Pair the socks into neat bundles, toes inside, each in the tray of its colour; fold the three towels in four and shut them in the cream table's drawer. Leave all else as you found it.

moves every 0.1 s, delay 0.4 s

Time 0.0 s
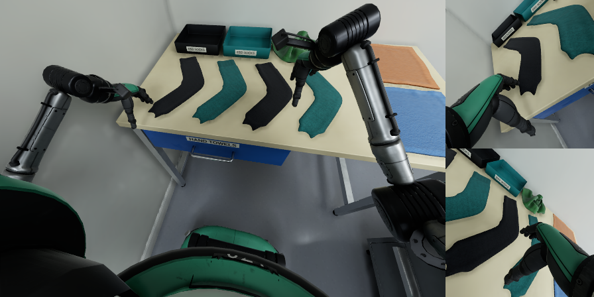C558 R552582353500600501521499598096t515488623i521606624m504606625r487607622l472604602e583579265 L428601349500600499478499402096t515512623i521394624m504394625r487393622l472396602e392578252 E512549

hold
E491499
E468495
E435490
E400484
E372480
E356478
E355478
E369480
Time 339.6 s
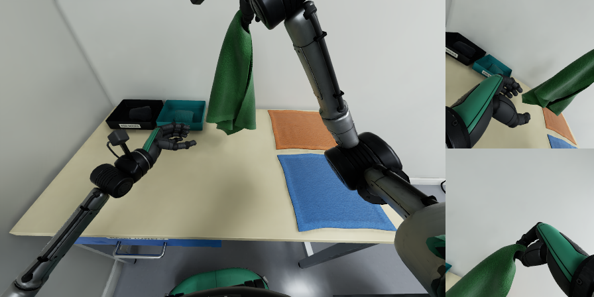C547 R514516367499568573499427568000t514538624i522552626m506551626r487548622l473549609e571565303 L477584340588524541542500409050t515486625i521421625m504421625r488420621l473418610e407596226 E492542

L520502498501497497500
L520501500501497498500
L520501500501498498500
L521501500501498498500
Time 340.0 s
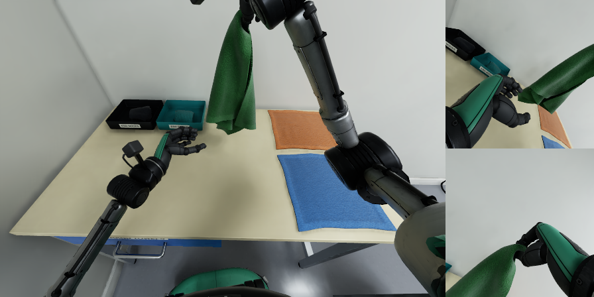C547 R514516367499568573499427568000t514538624i522552626m506551626r487548622l473549609e571565303 L484585337587518546546500411050t515486625i521421625m504421625r488420621l473418610e418602221 E492542

L521501501501498498500
L521501502501498498500
L520501502501498498500
L520501502501498498500
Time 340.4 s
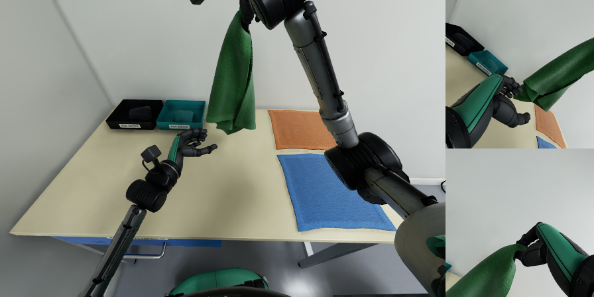C547 R514516367499568573499427568000t514538624i522552626m506552626r487548622l473549609e571565303 L492586338586515549549500413050t515486625i521421625m504421625r488420621l473418610e431606219 E492542

L519501503501498498500
L519501504501498498500e523499500
L518501506501498499500e517499504
L517499507e511499509
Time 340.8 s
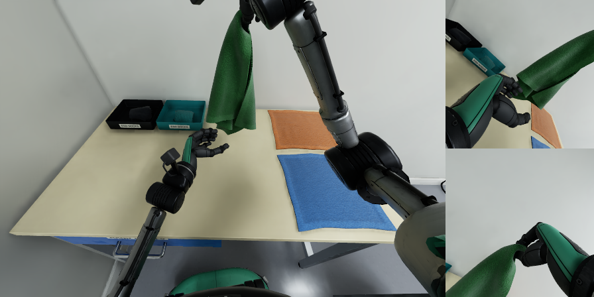C547 R514516367499568573499427568000t514538624i522552626m506551626r487548622l473549609e571565303 L500586339585512552552500415050t515486625i521421625m504421625r488420621l473418610e442607218 E492542

L515500511e506500514
L513500514e502500519
L509500516e497500521
L505499516e493500521
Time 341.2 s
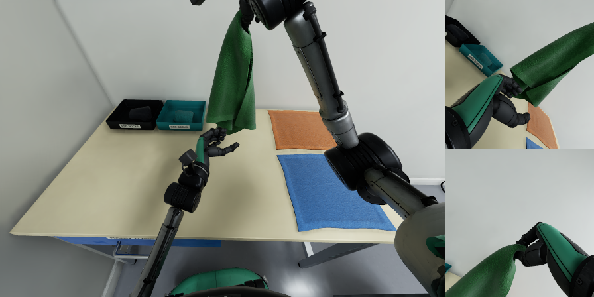C547 R514516367499568573499427568000t514538624i522552626m506552626r487548622l473549609e571565303 L507587341584509554554500416050t515486625i521421625m504421625r488420621l473418610e451607218 E492542

L501499517e494499521
L500499518e494498521
L500499518e493497521
L501499516e494497518
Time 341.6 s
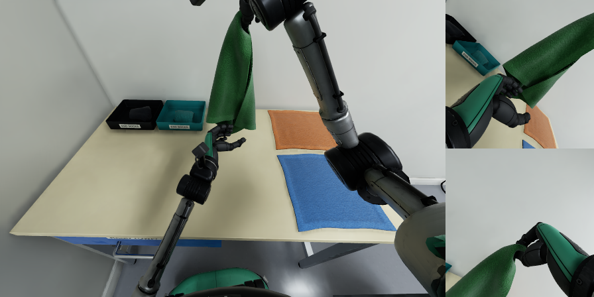C547 R514516367499568573499427568000t514538624i522552626m506551626r487548622l473549609e571565303 L512587346583509554555500416050t515486625i521421625m504421625r488420621l473418610e453607225 E492542

L501500512
L500500508
L500500504
hold
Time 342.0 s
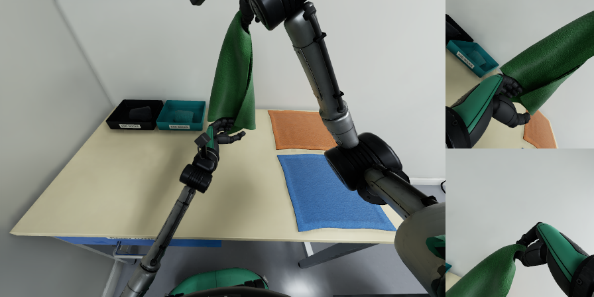C547 R514516367499568573499427568000t514538624i522552626m506552626r487548622l473549609e571565303 L512587354583509554555500416050t515486625i521421625m504421625r488420621l473418610e450607234 E492542

L500499500
hold
hold
hold
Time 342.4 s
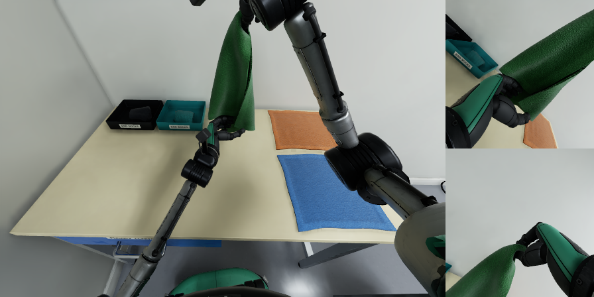C547 R514516367499568573499427568000t514538624i522552626m506552626r487548622l473549609e571565303 L512587357583509554555500416050t515486625i521421625m504421625r488420621l473418610e450606238 E492542

hold
hold
hold
hold
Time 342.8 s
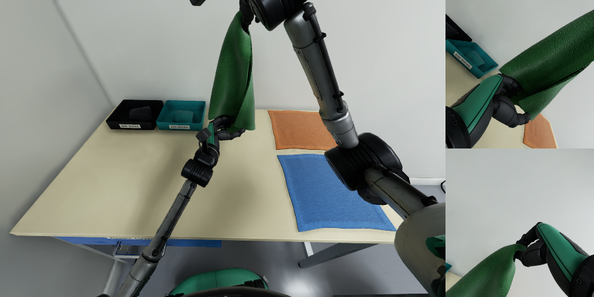C547 R514516367499568573499427568000t514538624i522552626m506551626r487548622l473549609e571565303 L512587357583509554555500416050t515486625i521421625m504421625r488420621l473418610e450606238 E492542

hold
hold
L502499500501503499500
L504498500501505499500
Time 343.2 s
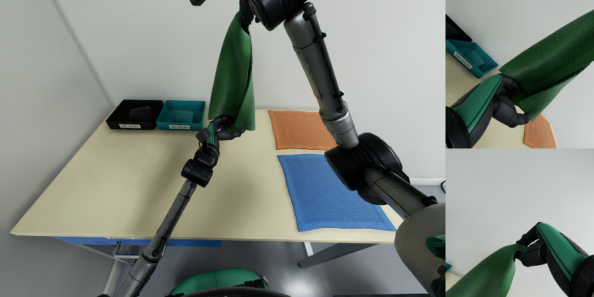C547 R514516367499568573499427568000t514538624i522552626m506552626r487548622l473549609e571565303 L512587357583509554555500416050t515486625i521421625m504421625r488420621l473418610e450606238 E492542

L504498500500506500500
L504497500500506500500
L504498500500507500500
L504498500500507500500
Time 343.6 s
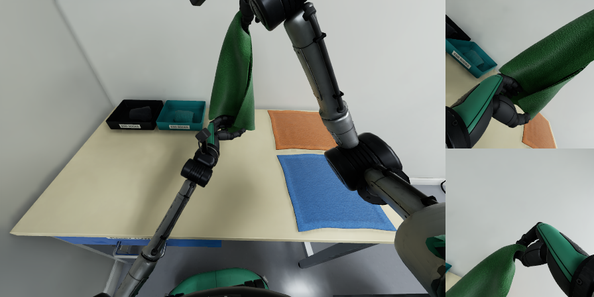C547 R514516367499568573499427568000t514538624i522552626m506552626r487548622l473549609e571565303 L513587357585508553553500415050t515486625i521421625m504421625r488420621l473418610e449606238 E492542

L505498500500506501500
L504498500500506501500
L503498499500504500500
hold
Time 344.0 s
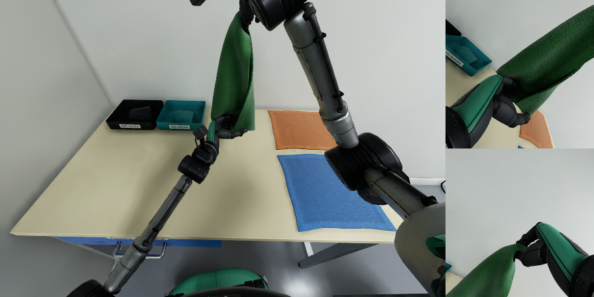C547 R514516367499568573499427568000t514538624i522552626m506552626r487548622l473549609e571565303 L515586357589508545545500411050t515486625i521421625m504421625r488420621l473418610e442604243 E492542

hold
hold
hold
hold
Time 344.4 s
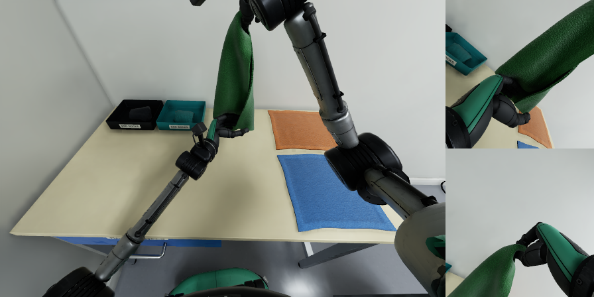C547 R514516367499568573499427568000t514538624i522552626m506552626r487548622l473549609e571565303 L516585356592509539539500408050t515486625i521421625m504421625r488420621l473418610e436602248 E492542

hold
hold
Lt500499500i500501500m500501500r500501500l500499500
Lt500495500i500505500m500505500r500505500l500503500
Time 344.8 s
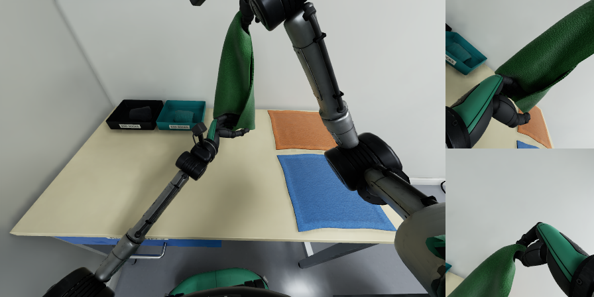C547 R514516367499568573499427568000t514538624i522552626m506552626r487548622l473549609e571565303 L516585356592509539539500408050t515486625i521421625m504421625r488420621l473418610e436602248 E492542

L500499500500501500500
Lt500495500i500505500m500505500r500505500
L499500500500501500500t500495500i500505500m500505500r500505500l500503500
L500500499500501500500t500496500i500505500m500505500l500503500
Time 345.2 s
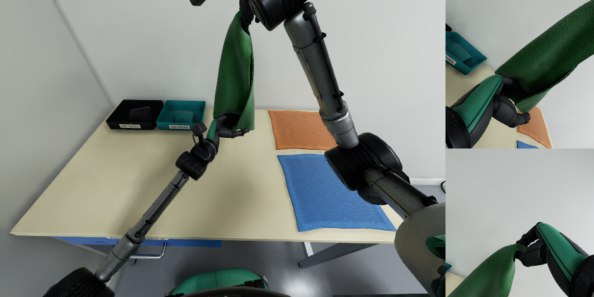C547 R514516367499568573499427568000t514538624i522552626m506552626r487548622l473549609e571565303 L516585356592509539539500408049t515485625i521421625m504421625r488420621l473418610e436602248 E492542

L500499499500502500500t500495500i500504500m500505500r500504500l500503500
Lt500495500i500504500m500505500r500504500l500503500
Lt500495500i500504500m500505500r500504500l500503500
L500500500500501500500t500495500i500504500m500505500r500504500l500503500
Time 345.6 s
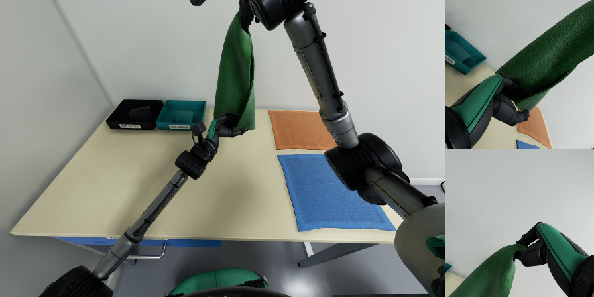C547 R514516367499568573499427568000t514538624i522552626m506552626r487548622l473549609e571565303 L516585356592509538538500408036t515479625i521428625m504428625r488427621l473422610e435602248 E492542

L500499500500502500500t500495500i500505500m500505500r500504500l500504500
Lt500495500i500504500m500505500r500504500
L499500499500501500500t500495500i500505500m500505500r500504500l500504500
L500500499500501500500t500495500i500505500m500505500r500504500l500505500
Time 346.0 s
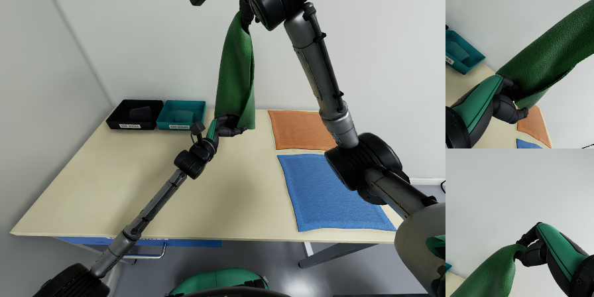C547 R514516367499568573499427568000t514538624i522552626m506552626r487548622l473549609e571565303 L516585356593509536536500407025t515474625i521433625m504434625r488432621l473426610e434601249 E492542

L500499499500502500500t500495500i500505500m500505500r500504500l500505500
Lt500495500i500505500m500505500r500504500l500505500
L499500500500501501500t500495500i500505500m500505500r500504500l500506500
L500500500500501501500t500495500i500505500m500505500r500504500l500506500
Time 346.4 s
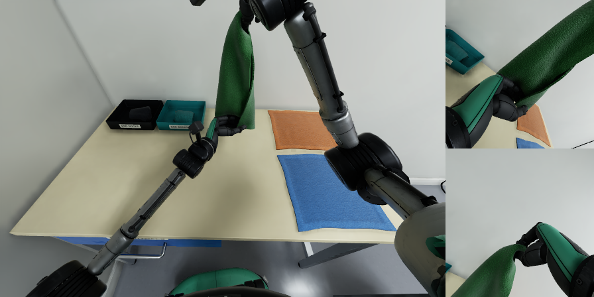C547 R514516367499568573499427568000t514538624i522552626m506552626r487548622l473549609e571565303 L516585356593508534535500406013t515468625i521438625m504440625r488437621l473430610e432600250 E492542

L500499499500502500500t500494500i500505500m500505500r500504500l500506500
L500499499t500493500i500506500m500505500r500504500l500506500
Lt500492499i500507499m500505500r500504500l500506500
Lt500495499i500508498m500505499r500504500l500506500
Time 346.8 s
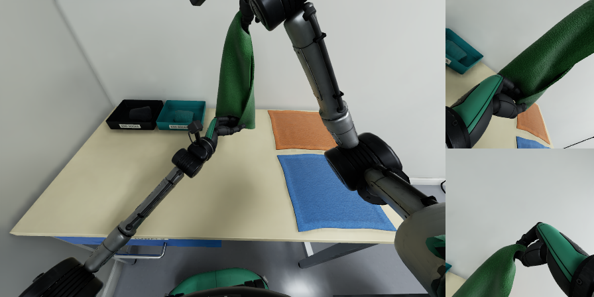C547 R514516367499568573499427568000t514538624i522552626m506552626r487548622l473549609e571565303 L516585356594509533533500406002t515462625i521444626m504446625r488441621l473437610e430600251 E492542

Lt501479492i498512495m500506496r500507500l500508499
Lt504461483i497521491m501512494r500506500
Lt506450473i496527486m502514492
hold
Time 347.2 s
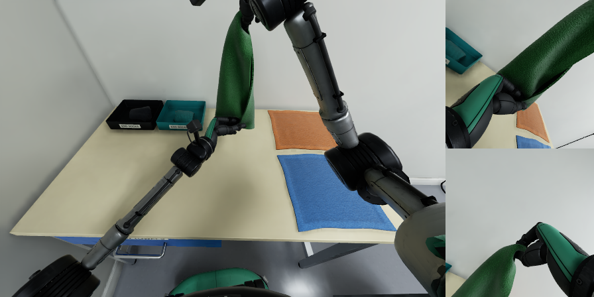C547 R514516367499568573499427568000t514538624i522552626m506552626r487548622l473549609e571565303 L516585355595509531531500405000t515462626i522446627m504450627r488446621l472444610e428599252 E492542

hold
hold
hold
hold
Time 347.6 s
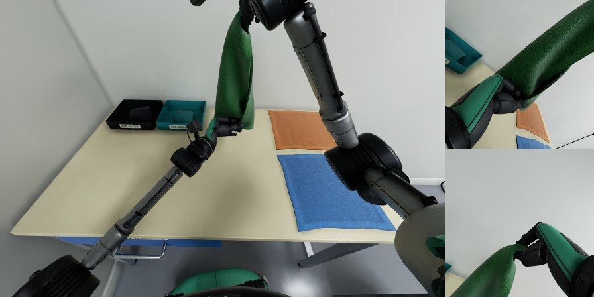C547 R514516367499568573499427568000t514538624i522552626m506552626r487548622l473549609e571565303 L516585355595509531531500405000t515457625i522446627m502452626r488453621l472451609e428599252 E492542

R500500500 L500499496
R501501500 L499498492500499501500
R502502501 L499497487500498502500
R503502501 L499495483500497503500
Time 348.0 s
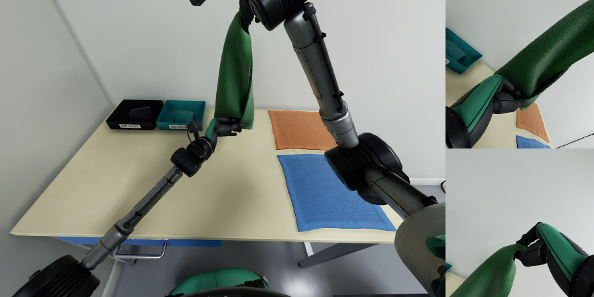C547 R514516367499568573499427568000t514538624i522552626m506551626r487548622l473549609e571565303 L516585355595509531531500405000t515456625i522446627m502452626r488453621l472451609e428599252 E492542

R503503501 L498494480500497503500
R504503501 L497492479499496504500e500506483
R504503501 L496492480499496504500
R504503501 L495491482499496504500
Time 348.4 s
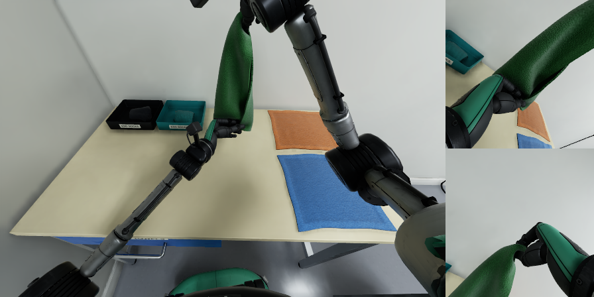C547 R515517367499568573499427568000t514538624i522552626m506552626r487548622l473549609e572565302 L516584352594510533533500406000t515456625i522446627m502452626r488453621l472451609e429600249 E492542

R504503501 L494491485500497505500
R505502501 L493489487500498507500
R506502501499501500500 L491488489500499509500
R506503501499502500500 L489488489499500509500
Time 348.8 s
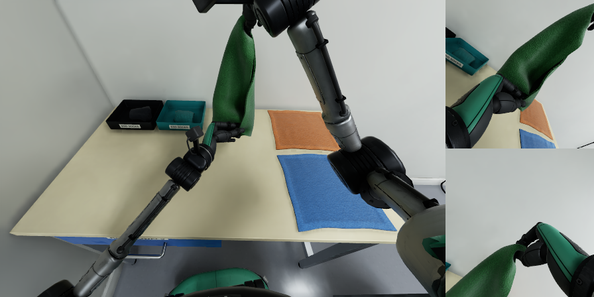C547 R516518368499568573499427568000t514538624i522552626m506552626r487548622l473549609e573566301 L514581344591516537538501407000t515456625i522446627m502452626r488453621l472451609e429603243 E492542

R505503501 L487487490499500509500
R505502501500502500500 L484486490499499509500
R506501500 L482485492500499509500
R507502500499502500500 L481484493500499509500
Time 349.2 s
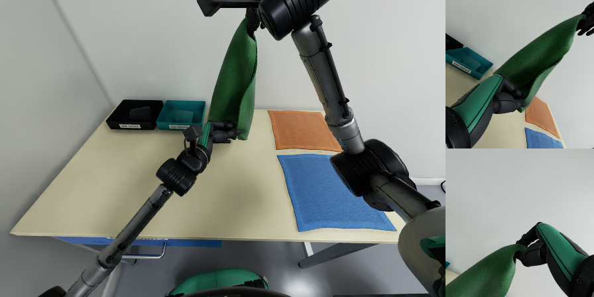C547 R518520368499569573500427569000t514538624i522552626m506551626r487548622l473549609e574567301 L511578339588525540540505408000t515456625i522446627m502452626r488453621l472451609e427603240 E492542

R506501500 L482486495499499508500e481489510
R505501501 L483487497499500507500
R504501501500501500500 L487490499499500505500
R503500500 L490492499500500504500t506457475
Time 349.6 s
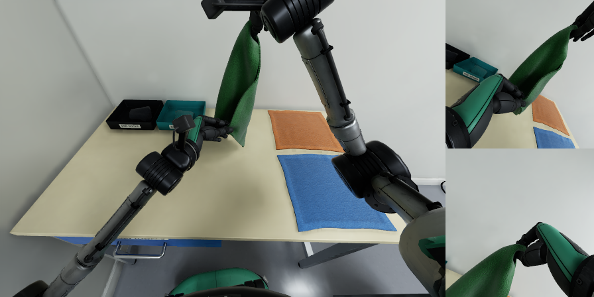C547 R521521369501569573501427569000t514538624i522552626m506551626r487548622l473549609e575568300 L504573335584537540540509409000t515456625i522446627m502452626r488453621l472451609e421600242 E492542

R502500500 L495495499
hold
hold
hold
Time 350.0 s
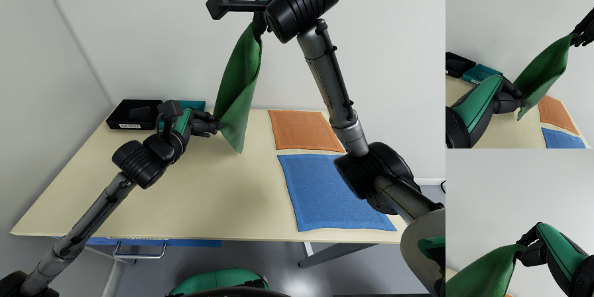C547 R523521369502569572502428569000t514538624i522552626m506551626r487548622l473549609e577568299 L498568334580544540539511409000t515456625i522446627m502452626r488453621l472451609e414596246 E492542

R500501499 L497497501500500501500
R500502499 L494494501500500503500
R501504499499500501500e504500498 L489490502501499505500
R501505498 L485487503502499506500
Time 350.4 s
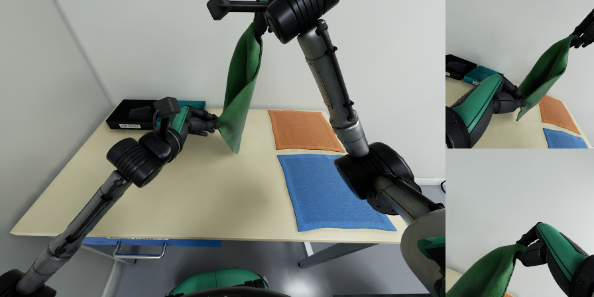C547 R523521369502569572503428569000t514538624i522552626m506551626r487548622l473549609e577568299 L497568334580545540539512409000t515456625i523446627m502452626r488453621l472451609e413595246 E492542

R501506497499500502500 L482484504502499508500
R501508497 L480483505502500509500
R502509497499500502500 L479482507502500509500
R502509497 L480482508502499509500
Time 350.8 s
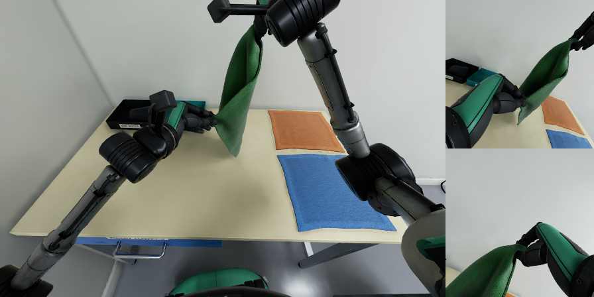C547 R523523369502570571503429570000t514538624i522552626m506551626r487548622l473549609e577569299 L494565335577549541539515409000t515456625i523446627m502452626r488453621l472451609e412594248 E492542

R502509497499500502500 L480482508502499510500
R501509497499500502500 L481483509502499510500
R501509496499500502500 L480484509503499510500
R501509496498501502500 L481484510503499510500
